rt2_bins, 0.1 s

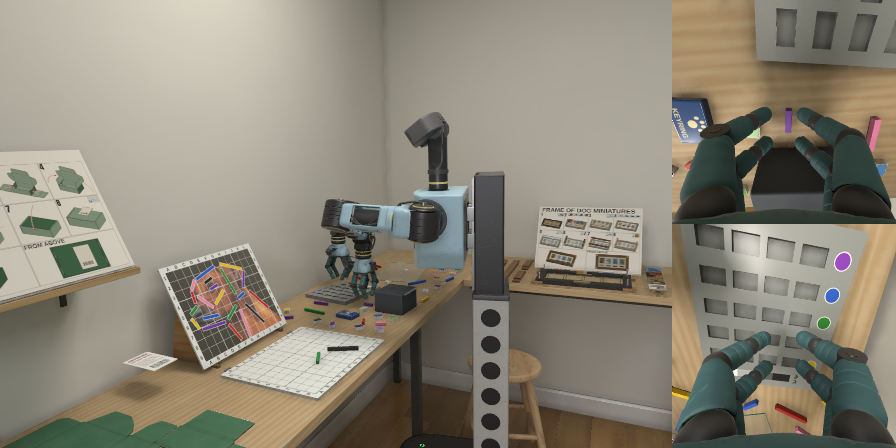R 484 -281 71, 0 0 -100, 98 -21 0, 25, tips 19 -21 131, 19 20 131, -19 21 131, -19 -21 131. L 338 -117 50, 0 0 -100, -32 -95 0, 25, tips 19 21 131, 19 -20 131, -19 -21 131, -19 20 131. Base. Camera -121 1626 585, 30 -94 -15, -95 -30 -4

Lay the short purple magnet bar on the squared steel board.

0 128 128 127 128 128 128 198 128 128 128 128 128 128 128 128 128 128 128 128 127 128 127 128 128 128 197 128 128 128 128 128 128 128 128 128 128 128 128 128 128 128
